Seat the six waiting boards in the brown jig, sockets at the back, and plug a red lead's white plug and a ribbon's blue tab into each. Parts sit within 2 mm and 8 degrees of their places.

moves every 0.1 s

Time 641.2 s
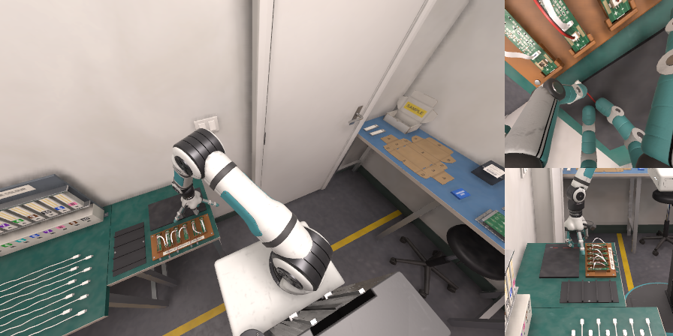C550 R423725363499600503459497591019t500482647i613464629m510514646r490514647l387463629e469578326

R503499496
R503499495
R502501497
R501502499
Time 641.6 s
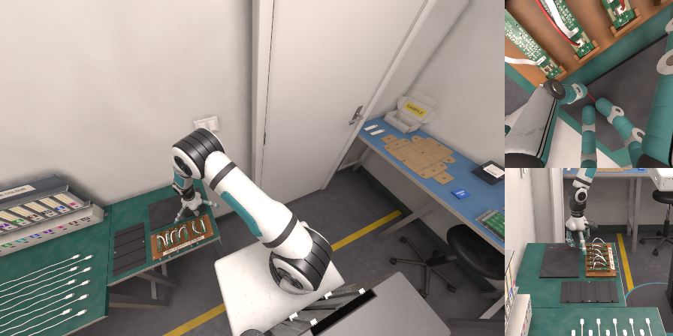C550 R423725361499600503459497591019t500482647i613464629m510514646r490514647l387463629e469577326

R501502500
R501502499t500502500m500499500r501499500
R502501499t500501500m501500500
R502499498t500504498i497500502m498498499r502497498l502501502
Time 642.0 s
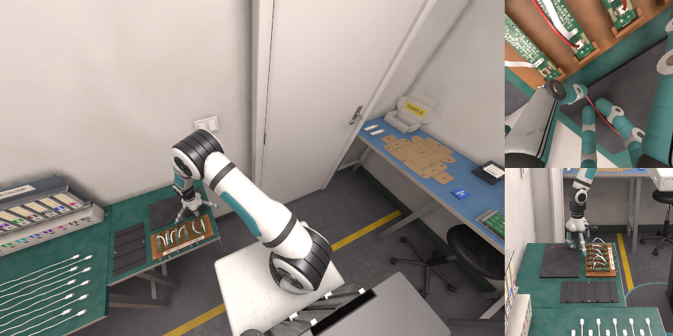C550 R423727361499600503459497591018t500483647i613464629m510514646r490513647l387463629e469578326

R502499498t500505498i494501505m497497499r502496498l504501504
R502499498t500504498i494502505l505502505
Ri495502504m499498499l506502505
Ri494502505m499499499r502499499l506502505
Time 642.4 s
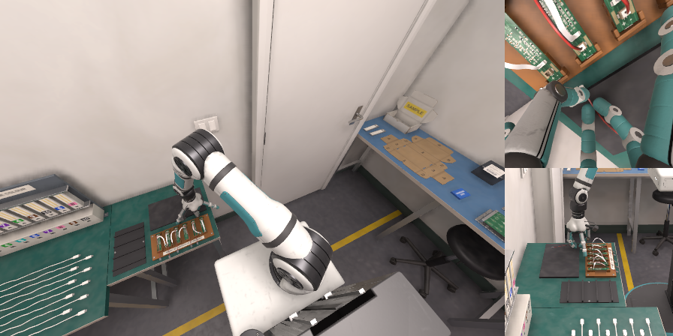C550 R424727360499600503459497591010t500488645i607465634m508511645r492510645l392465634e469578325

R501497500i495502504l506502505
R501495500i495502504r501500500l506502504
R501495500i494502504l504501503
R500495501
